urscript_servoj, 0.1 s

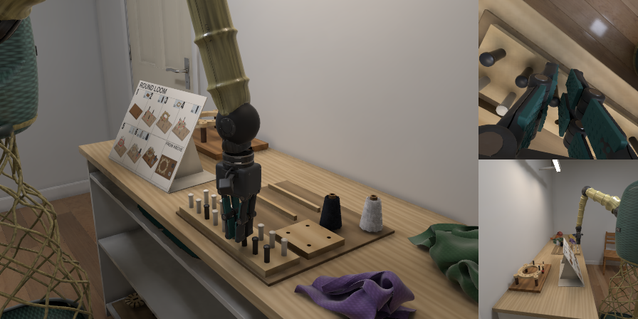R joints 138 45 -41 106 7 -16 96, 396 -758 71, 0 0 -100, -32 95 0, 13. Torso joints 767. Base. Camera -97 -1460 521, 55 77 -33, 81 -58 -1
servoj([2.4094, 0.7923, -0.7132, 1.8488, 0.1307, -0.2723, 1.6842])
rq_move(226)
set_torso([0.767])
set_base([0.000, 0.000, 0.0000])

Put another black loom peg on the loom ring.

servoj([2.4115, 0.7904, -0.7146, 1.8494, 0.1312, -0.2744, 1.6843])
rq_move(239)
set_base([0.000, 0.000, -0.0001])
